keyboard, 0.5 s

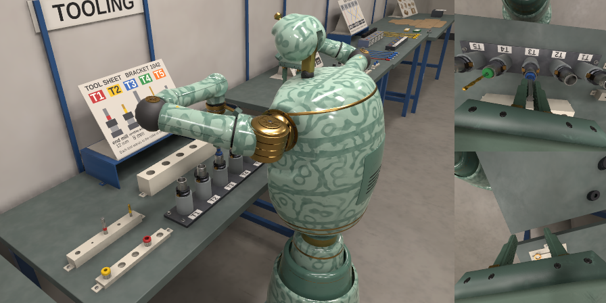R 266 533 1588, -1 100 0, -78 -1 63, 54. L -54 600 1160, 1 100 1, -69 2 -72, 13. Base. Camera 1602, -2 48 88, 100 4 0

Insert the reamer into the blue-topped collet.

L> a1 z19
